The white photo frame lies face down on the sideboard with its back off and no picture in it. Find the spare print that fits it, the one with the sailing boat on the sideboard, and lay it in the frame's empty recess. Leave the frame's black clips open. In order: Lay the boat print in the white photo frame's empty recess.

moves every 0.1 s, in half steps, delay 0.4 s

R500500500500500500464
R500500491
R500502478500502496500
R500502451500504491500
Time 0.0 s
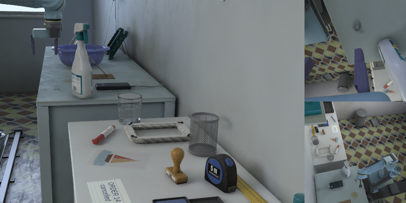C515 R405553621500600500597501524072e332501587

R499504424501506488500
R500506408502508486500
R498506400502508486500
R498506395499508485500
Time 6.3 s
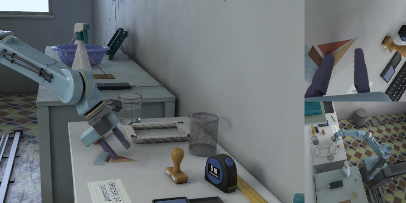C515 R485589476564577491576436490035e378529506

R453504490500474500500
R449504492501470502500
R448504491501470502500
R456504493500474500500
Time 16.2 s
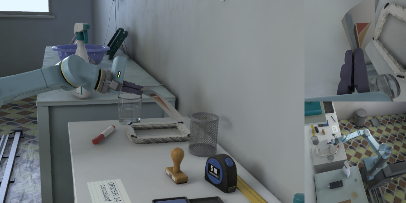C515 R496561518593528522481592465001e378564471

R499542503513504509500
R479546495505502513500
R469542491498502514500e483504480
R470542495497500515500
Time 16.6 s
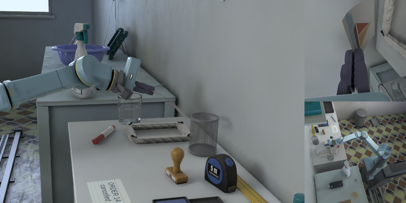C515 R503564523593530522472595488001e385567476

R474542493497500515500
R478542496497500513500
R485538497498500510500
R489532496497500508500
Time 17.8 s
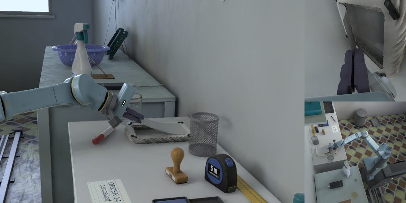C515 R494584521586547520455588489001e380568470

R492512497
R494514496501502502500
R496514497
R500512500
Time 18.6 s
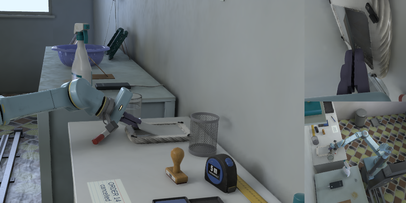C515 R492588521586547520454588489001e379571468

hold
R500500500500500500518
hold
hold
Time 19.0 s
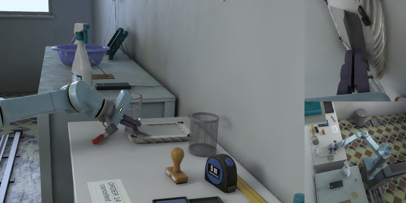C515 R492589521586547520454588489001e378571468

hold
hold
hold
hold
hold
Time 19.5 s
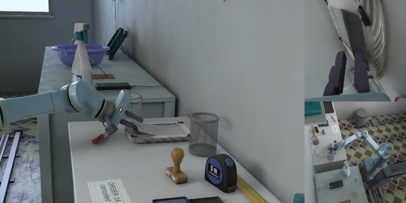C515 R492589521586547520454588489019e378571468

R497498499499500503500
R495498498499500507500
R490498498497500513500
R485498497495500521500
R478494496496500522530e496470509
R475494495496500518500e493476504
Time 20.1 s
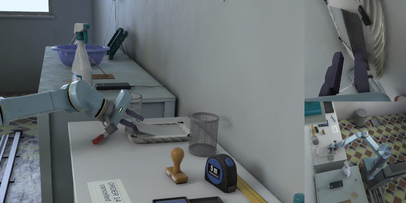C515 R491589520585549520452587489019e378570468

R471482492497500513500
R465460493499500507500
R460442491499500503500
R454430490e458456492
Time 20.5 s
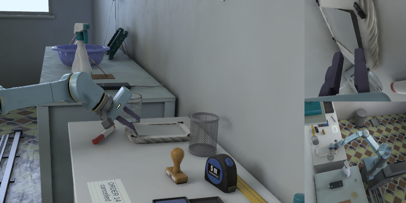C515 R487588519577561518440579486026e377563470

R452426489e458458492
R452424489e456458493
R460436491
R472456494
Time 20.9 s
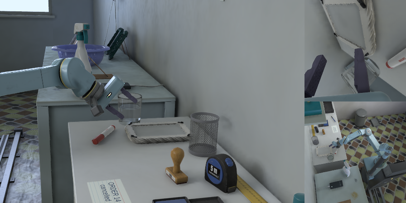C515 R478577517575564517438577486049e370554469

R485476497
hold
hold
hold
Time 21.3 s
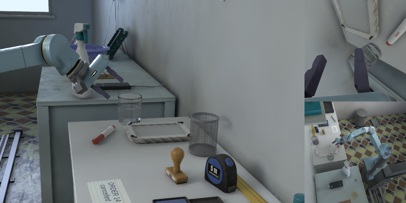C515 R469563515575564517438577486049e361546468

R500500500
hold
hold
hold
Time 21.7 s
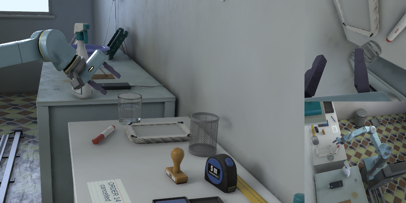C515 R469562515575564517438577486049e360545468

hold
hold
hold
hold
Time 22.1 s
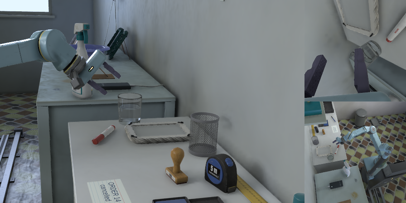C515 R469562515575564517438577486049e360545468

hold
hold
hold
hold
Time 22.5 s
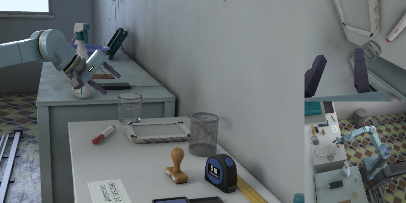C515 R469562515575564517438577486049e360545468

done
